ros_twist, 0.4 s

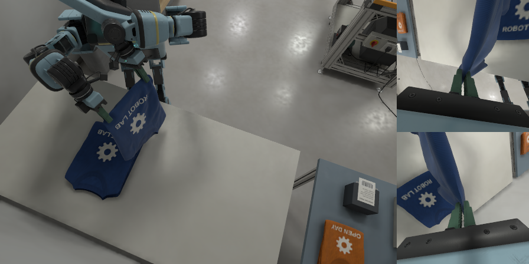R 638 -61 399, 31 33 -89, 59 67 45, 6. L 473 80 398, 29 35 -89, -58 -67 -45, 7. Base. Camera 1077 181 1159, -41 9 -91, 14 99 4

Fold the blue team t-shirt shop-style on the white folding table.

right_twist: {linear: {x: 0.000, y: 0.000, z: 0.000}, angular: {x: 0.00, y: 0.00, z: 0.00}}
right_gripper: {position: 0.006}
left_twist: {linear: {x: -0.001, y: -0.001, z: 0.000}, angular: {x: 0.00, y: 0.00, z: 0.00}}
left_gripper: {position: 0.006}
cmd_vel: {linear: {x: -0.033, y: -0.069}, angular: {z: 0.275}}
